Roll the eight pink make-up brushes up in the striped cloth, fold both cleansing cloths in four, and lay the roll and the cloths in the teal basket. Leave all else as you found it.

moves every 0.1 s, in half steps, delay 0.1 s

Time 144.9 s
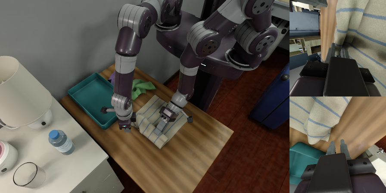C553 R476688344500600500508500400020e492571377 L512691338447563443543578546020e547585373

R503500504500464500504
R504502504500466500500
R506502505500466500500
R507500504500466500500
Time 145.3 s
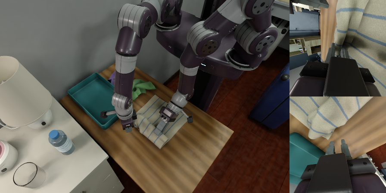C553 R477689345500600500534500406024e492572377 L512691338447563443543578546020e547585373

R505500503500466500504
R504502504500466500500
R504502504500464500500
R506502505500464500500
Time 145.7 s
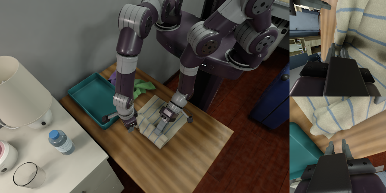C553 R478690346500600500561500421028e492572376 L512691338447563443543578546020e547585373

R506500505500466500500
R504500504498474499500
R503500504498484499503
R501500503500492500500
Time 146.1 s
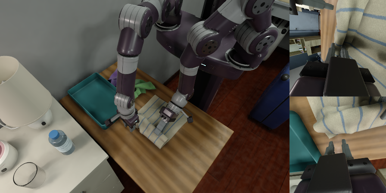C553 R478690346500600499573500432031e492572376 L512691338447563443543578546020e547585373

hold
hold
hold
hold
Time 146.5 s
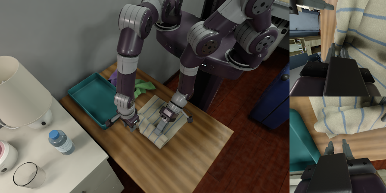C553 R478690346500600500574500432031e493572376 L512691338447563443543578546020e547585373

hold
hold
R502498501
hold
